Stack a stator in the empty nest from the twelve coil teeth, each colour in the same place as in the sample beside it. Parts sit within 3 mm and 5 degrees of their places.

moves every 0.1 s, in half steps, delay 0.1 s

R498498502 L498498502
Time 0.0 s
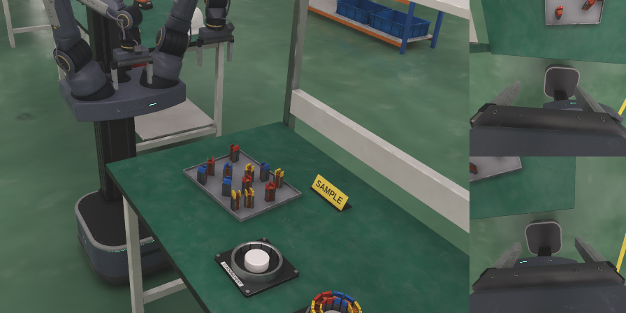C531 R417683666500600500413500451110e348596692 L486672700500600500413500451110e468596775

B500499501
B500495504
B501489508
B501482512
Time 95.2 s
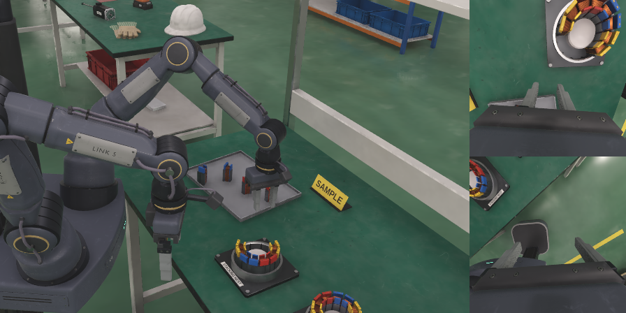C531 R471682451500600500494500400110e397596441 L525720551500600500409500460037e466621579

L473498619500484500500
L473498621500482500500
L473500619500484500500
L473502617500484500500
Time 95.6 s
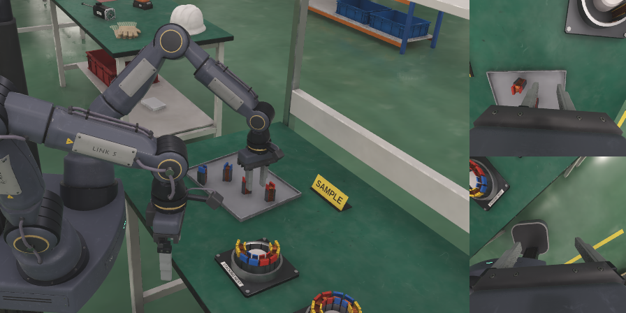C531 R471682451500600500494500400110e397596441 L520720576500600500414500449037e459617592

L477510608500486500500
L479518594500488500500
L484518566500490500500
L491512533
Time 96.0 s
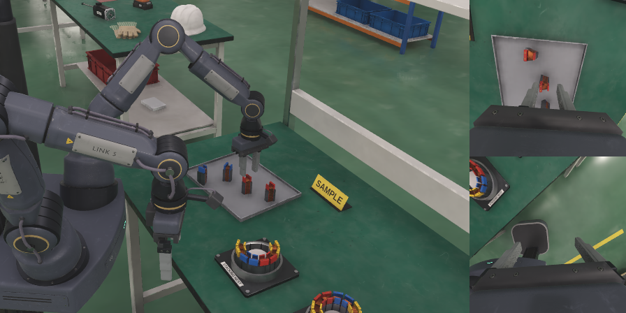C531 R471682451500600500494500400110e398596441 L516723598500600499420500441037e454617602

L496504512502498500500
hold
hold
hold
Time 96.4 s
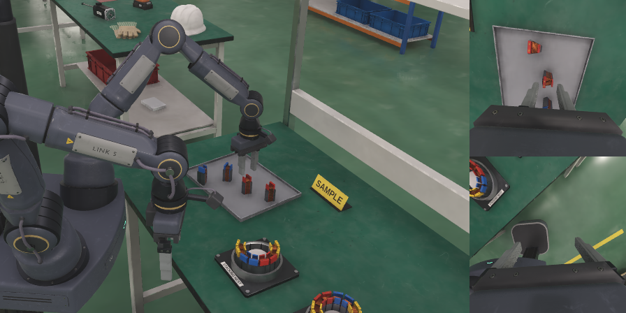C531 R471682451500600500494500400110e398596441 L516724601500600500421500439037e453618603

hold
hold
L499498496
hold
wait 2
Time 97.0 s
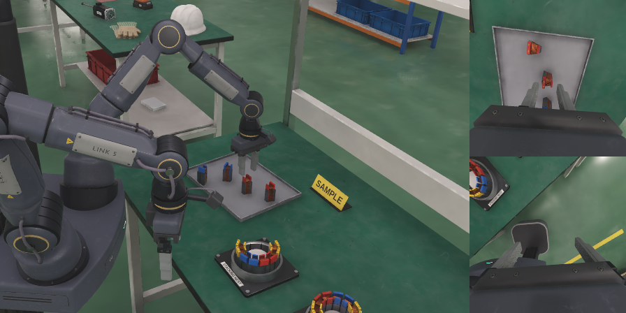C531 R471682451500600500494500400110e398596441 L516724600500600500421500439037e454617603

L498510500
L498520500
L498530502
L498532502
L498530500
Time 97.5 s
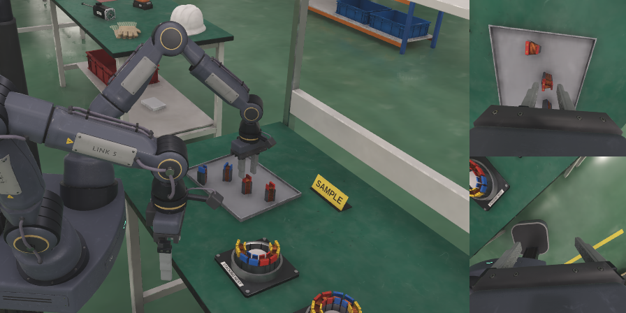C531 R471682451500600500494500400110e398596441 L516728600500600500421500439037e455619603

L498520500
L498508500
hold
hold
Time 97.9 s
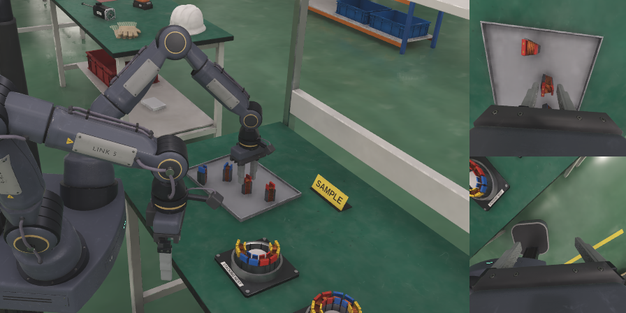C531 R471682451500600500494500400110e398596441 L515733600500600500421500439037e457621604

L500498500500500500463
hold
L498498500
hold
hold
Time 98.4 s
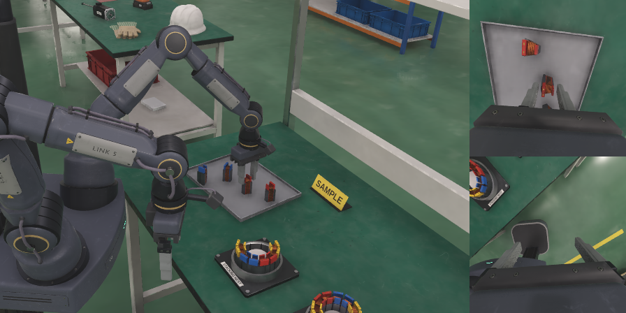C531 R471682451500600500494500400110e398596441 L516733600500600500421500439037e458622603

hold
L498496500
L498486500
L498470500
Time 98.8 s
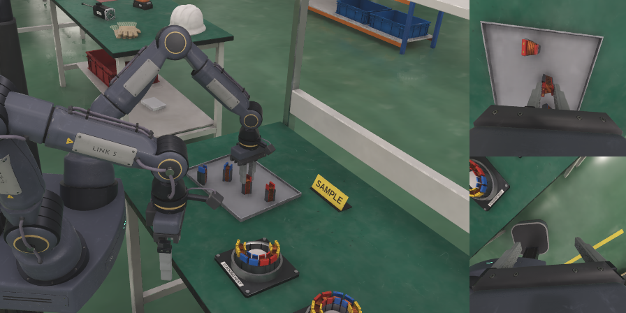C531 R471682451500600500494500400110e398596441 L515733600500600500421500439023e457621604

L499436496
L499406490500494500500
L499404465500478500500
L497422435500458500500
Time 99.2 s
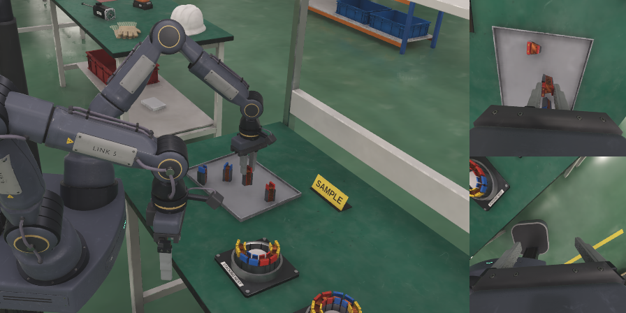C531 R471682451500600500494500400110e397596441 L516722600500600500421500438023e452616603

L496456402500438500500
L495480378500424500500
L494494370500418500500
L494498370498416500500
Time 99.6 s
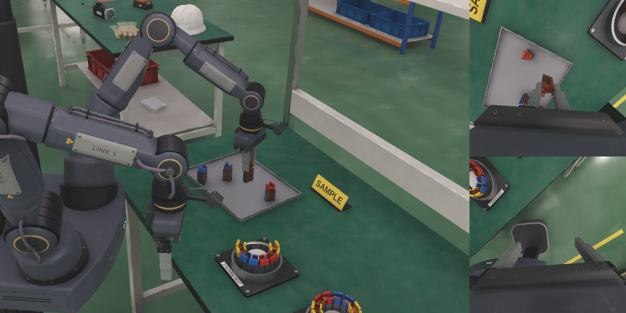C531 R471682451500600500494500400110e398596441 L515711581500600500452500412023e450610593

L496498370498416500500
L497498368500414500500
L496498370500416500500
L494500370500416500500
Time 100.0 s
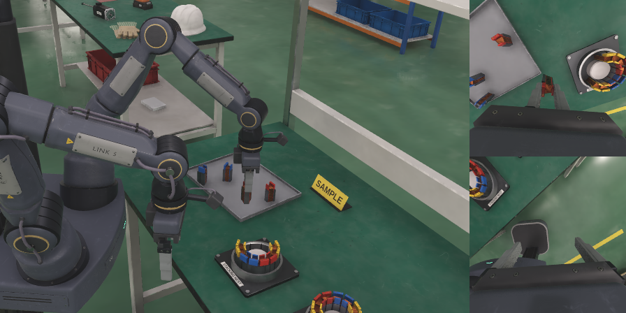C531 R471682451500600500494500400110e398596441 L514711554500600500511500401023e453609577

L495506378500420500500
L495514394500430500500
L496514429498452500500
L497510461498472498500
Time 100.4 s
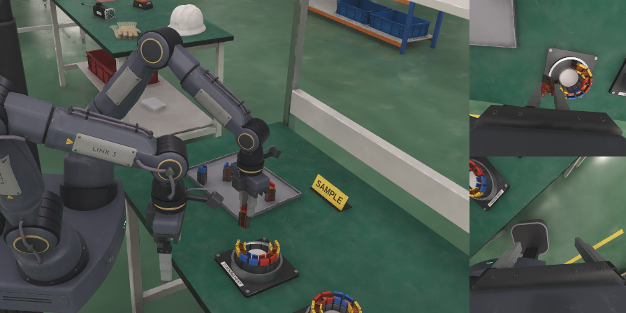C531 R471682450500600500494500400110e398596441 L513713529499600501562501421023e454611558

L500504486
hold
hold
hold
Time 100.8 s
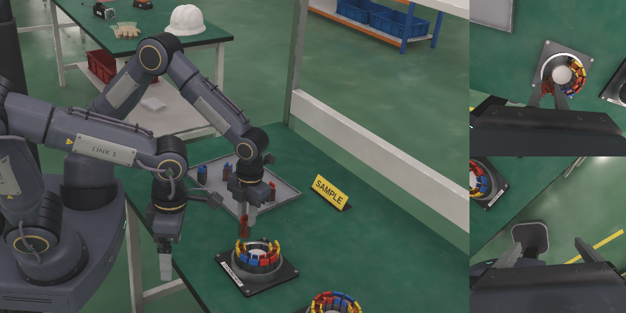C531 R471682450500600500494500400110e397596441 L512714523500600500571500430023e455612554

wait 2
L497496504
hold
L497498504
hold
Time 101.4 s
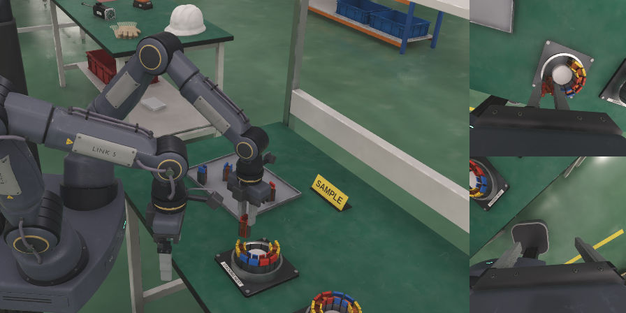C531 R471682450500600500494500400110e397596441 L512714524500600500571500430023e454612554

hold
L498508502500498502500
L498518502
L500528500
L498532498
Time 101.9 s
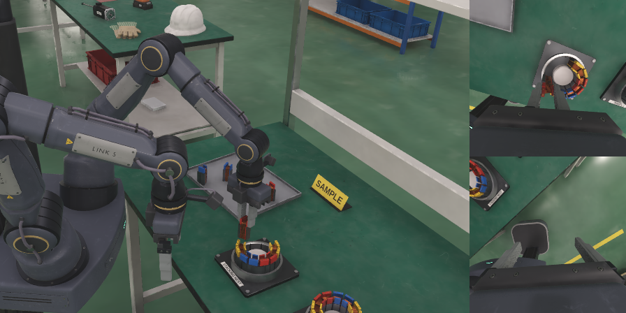C531 R471682450500600500494500400110e398596441 L512716524499600500572500430023e456613554

L498532498
L498526498
L500522498
L500518500
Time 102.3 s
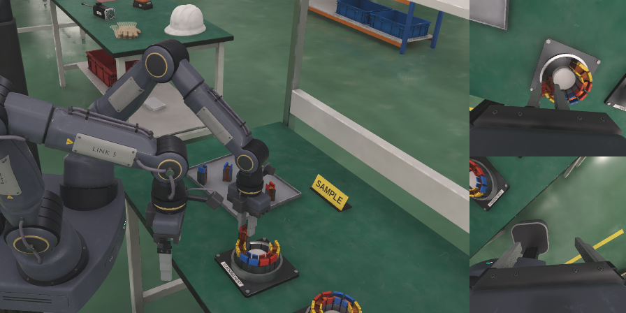C531 R471682450500600500494500400110e397596441 L512723523499600500572500430023e458616552

L500520502
L498520502
L498518502
L498516502
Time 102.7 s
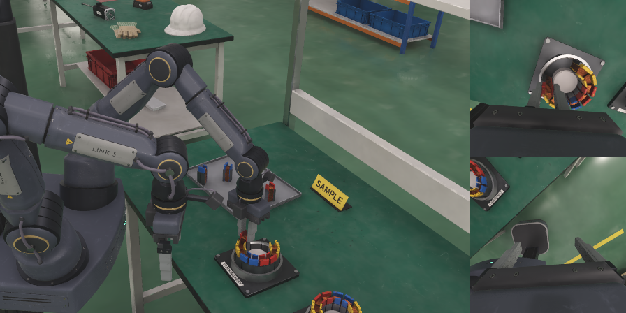C531 R471682450500600500494500400110e397596441 L513728523499600500572500430023e460618551

L498514502
L498510502
L498504502
hold
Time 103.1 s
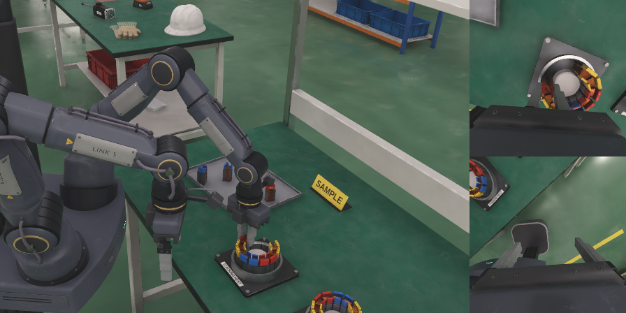C531 R471682450500600500494500400110e397596441 L513731523499600500572500430023e462620550

hold
L498498502
hold
hold
hold
L498498502500500500514
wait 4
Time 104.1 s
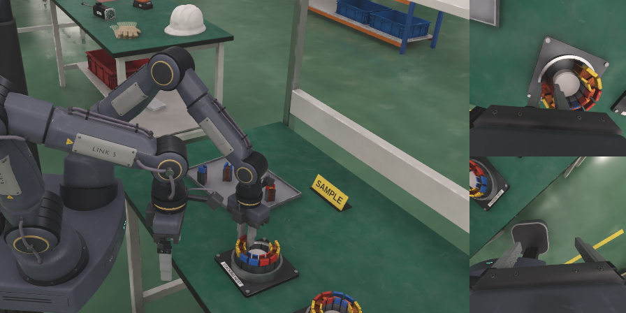C531 R471682450500600500494500400110e397596441 L513731523500600500572500430027e462620550

hold
L500494500
L498484500
L498466502
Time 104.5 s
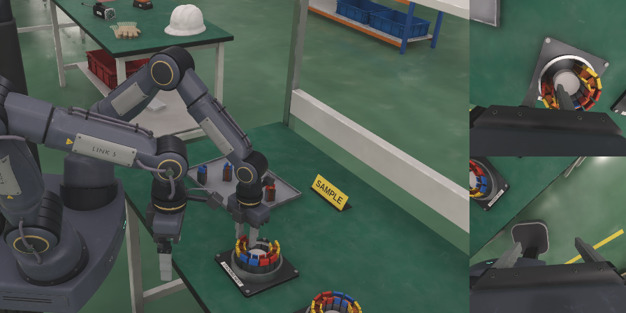C531 R471682450500600500494500400110e397596441 L513731523499600500572500430037e462619550

L497446504
L496444516
L492464539500496500500
L488486573500492500500
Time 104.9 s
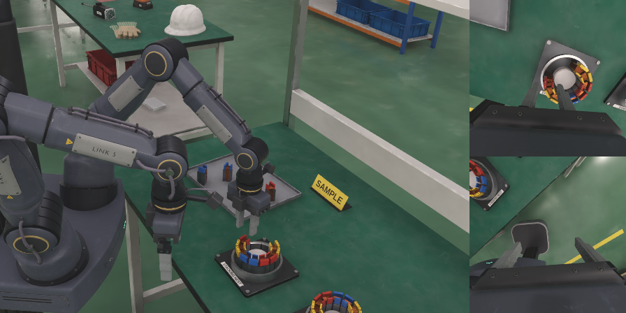C531 R470682450500600500494500400110e398596441 L512721525500600500572500430037e458615553

L483498609500488500500
L479498630500488500500
L479498636500488500500
L478500642500486500500
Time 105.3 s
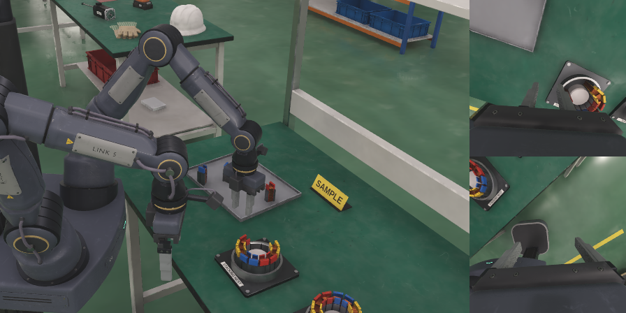C531 R471682450500600500494500400110e398596441 L510720547500600500577500436037e454610564

L476500642500486500500
L476498640502486500500
L478498638502486500500
L478500640502486500500
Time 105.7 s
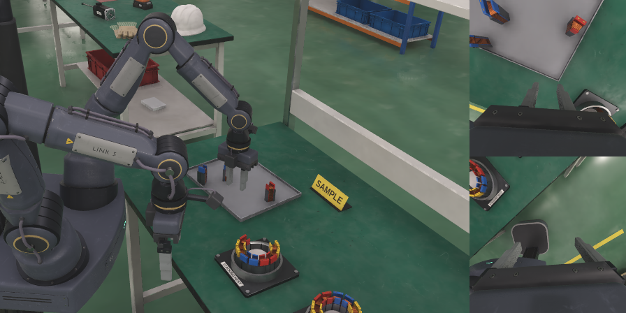C531 R471682451500600500494500400110e398596441 L506720577500600500583500444037e450607579

L478500638500486500500
L479504636500486500500
L480512626500488500500
L483518605502490500500
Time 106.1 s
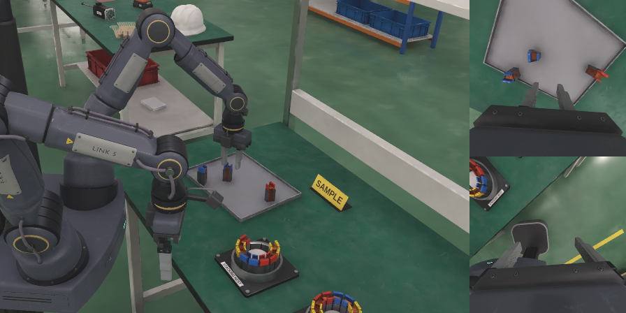C531 R471682451500600500494500400110e398596441 L502721606500600499588500453037e447608591

L488516569502492500500
L494510531
L497504510
L498500502500500498500
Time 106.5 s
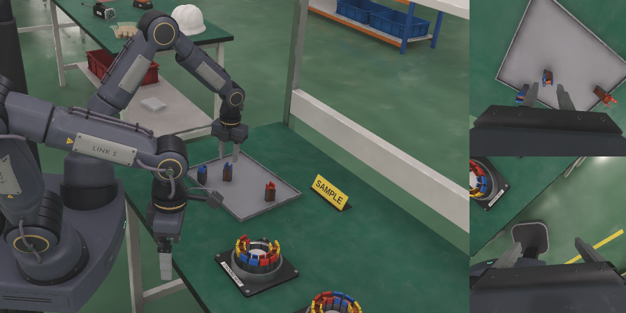C531 R471682451500600500494500400110e398596441 L500724618499600500590500457037e449611597

hold
hold
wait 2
L499498496
hold
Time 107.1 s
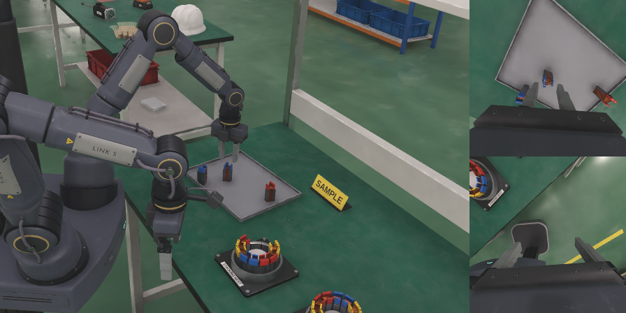C531 R471682451500600500494500400110e398596441 L500724618500600500590500457037e448611597

hold
hold
L498508500
L498520500
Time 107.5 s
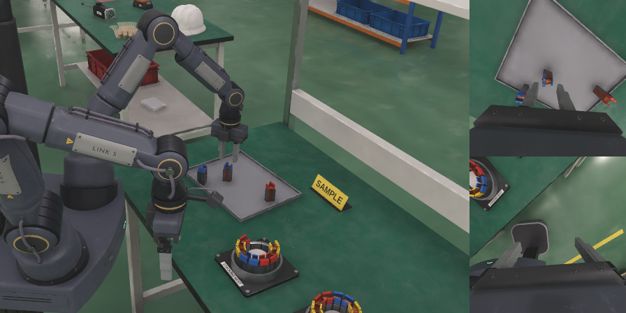C531 R471682451500600500494500400110e398596441 L500724618500600500590500457037e448611597

L498530500
L498534500
L498528498
L498518498
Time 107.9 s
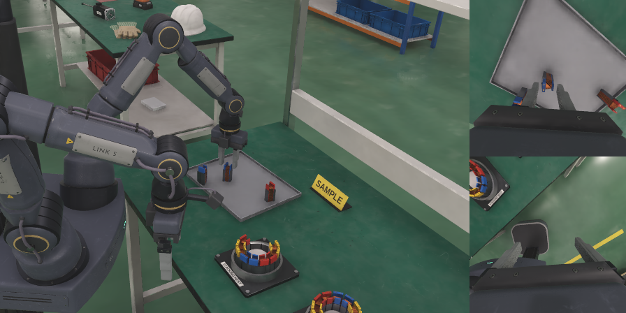C531 R471682451500600500494500400110e398596441 L500731618500600500590500457037e452613598

L498510500
hold
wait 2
L498498498500500500463
hold
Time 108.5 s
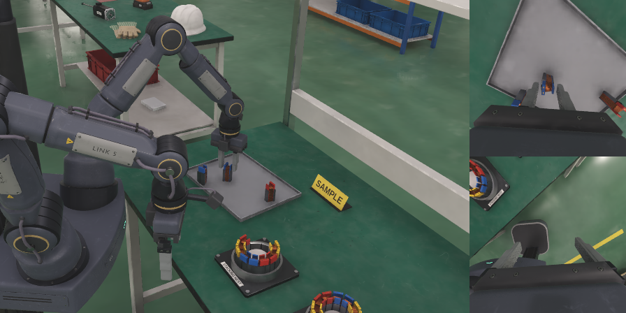C531 R471682451500600500494500400110e398596441 L500733618500600500590500457037e453615598

L498498500
hold
hold
hold
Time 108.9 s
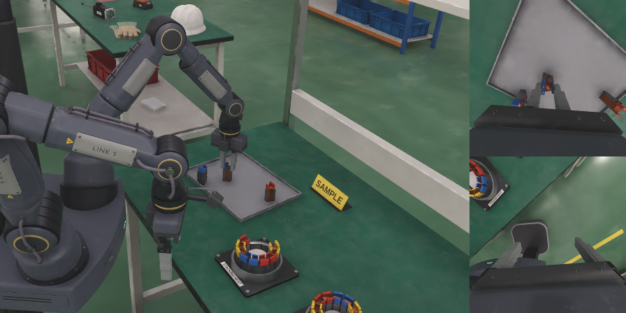C531 R471682451500600500494500400110e398596441 L500733618500600500590500457023e453615598

L498492500
L498480500
L500454498
L501420496500502500500
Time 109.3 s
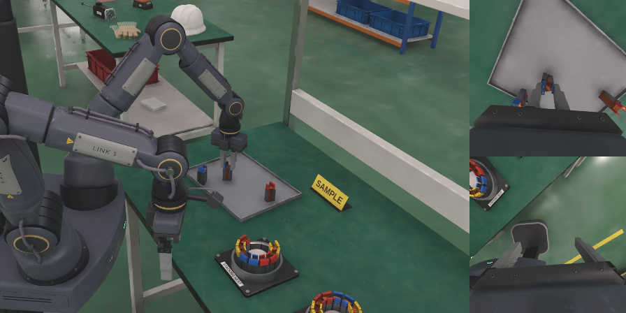C531 R471682451500600500494500400110e398597441 L500731618500600500590500457023e452614598

L505402479502512500500
L513410449502530500500
L526438415500550500500
L534470386500566500500
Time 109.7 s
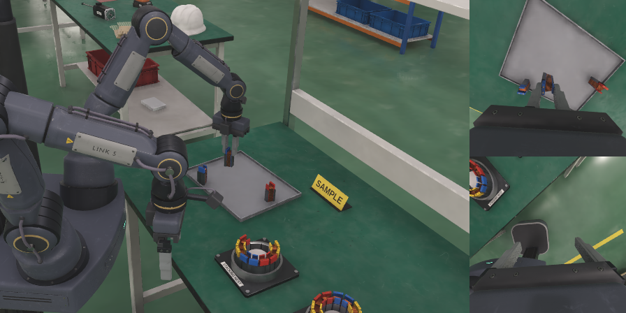C531 R470682451500600500494500400110e398596441 L502714613500600500586500448023e443606595

L541490368500576500500
L542496365500578500500
L541498366498578500500
L540498362498580500500
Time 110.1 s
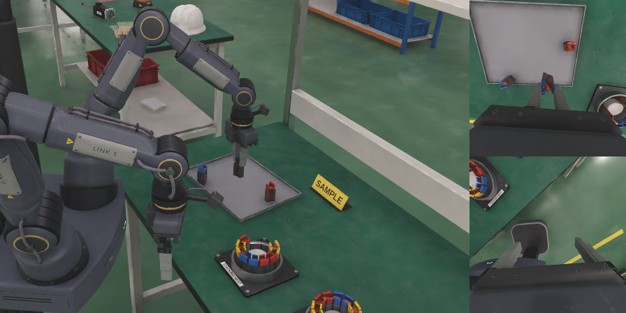C531 R471682451500600500494500400110e398596441 L510711588500600501549501413023e446606588

L541498366500578500500
L542498363500580500500
L542498363498578500500
L542498365498580500500
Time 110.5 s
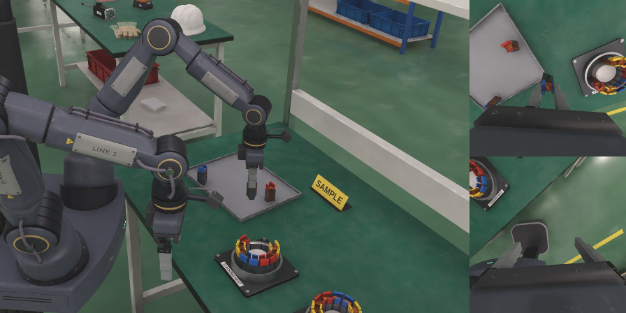C531 R471682451500600500494500400110e398596441 L518711559500600501494501400023e455610579

L538504372500574500500
L535512380500570498500
L527514407498556498500
L516512444498534500500
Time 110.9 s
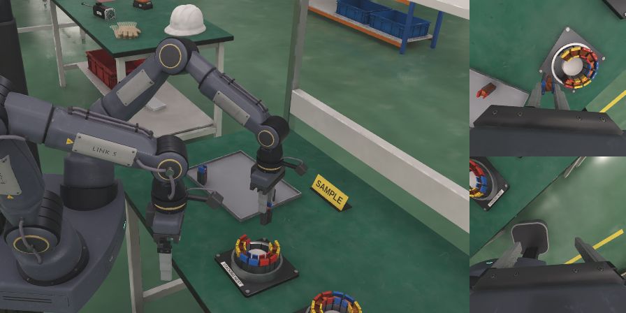C531 R471682450500600500494500400110e397596441 L526712532499600501443500418023e465619567

L508506475498516500500
L501500494
hold
hold
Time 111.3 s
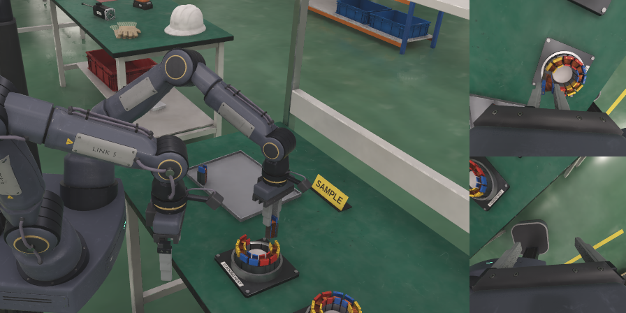C531 R471682450500600500494500400110e397596441 L528714523500600500430500429023e468624563

hold
hold
hold
L497498504
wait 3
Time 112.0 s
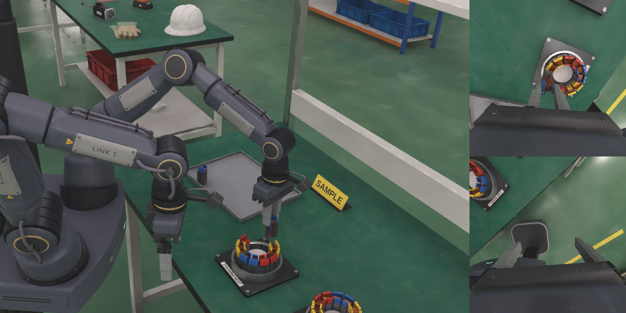C531 R471682450500600500494500400110e397596441 L528714524500600500430500429023e468624563

L498508502
L498520500502502500500
L498530500
L498530498
L496530497
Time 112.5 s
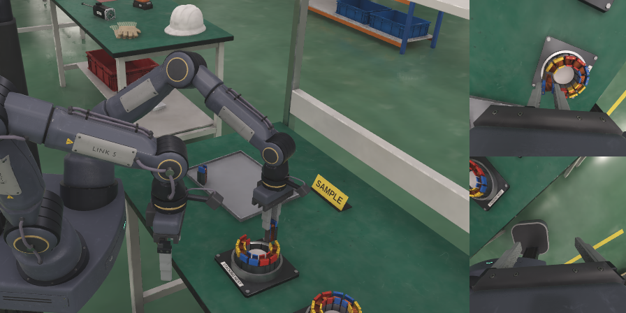C531 R471682450500600500494500400110e397596441 L528718524499600501429500429023e469625562

L496526497
L498520500
L498520500
L498520500
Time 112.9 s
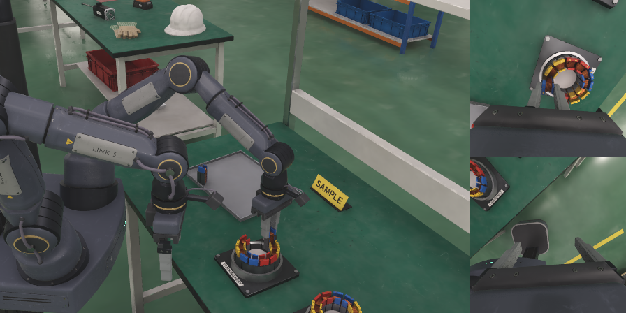C531 R471682450500600500494500400110e397596441 L528724523499600501429500429023e471628561

L498520502
L500518502
L500518502
L498514502
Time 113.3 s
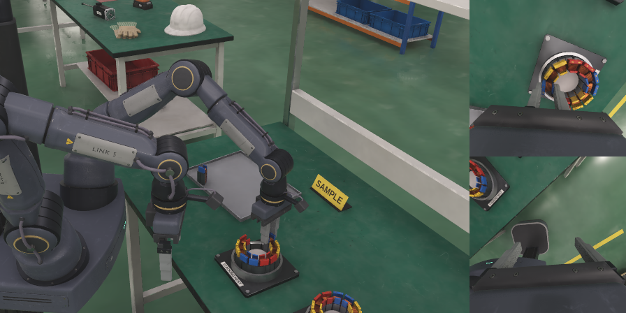C531 R471682450500600500494500400110e397596441 L528729523499600501429500429023e472630560

L498508502
hold
hold
L500502502500500500514
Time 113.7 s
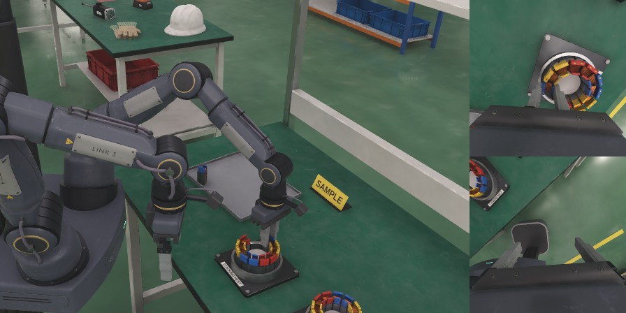C531 R470682450500600500494500400110e397596441 L528731523499600501429500429023e473631560

hold
hold
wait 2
L498498500
L496496499
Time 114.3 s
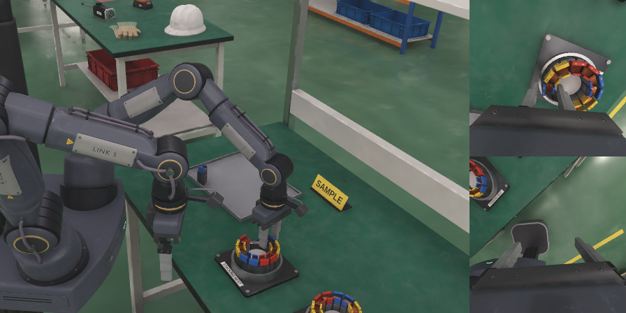C531 R471682450500600500494500400110e398597441 L528732523499600501429500429037e473632560

L498484500
L498468502
L498448502
L497440510
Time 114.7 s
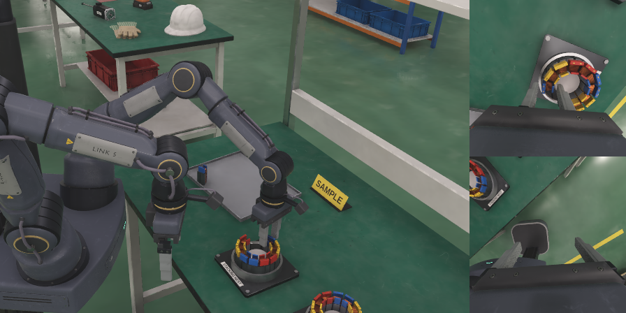C531 R471682450500600500494500400110e397596441 L528729523499600501429500429037e472630560

L499456532500502500500
L503480563500506500500
L506496602500508500500
L508500628500510500500
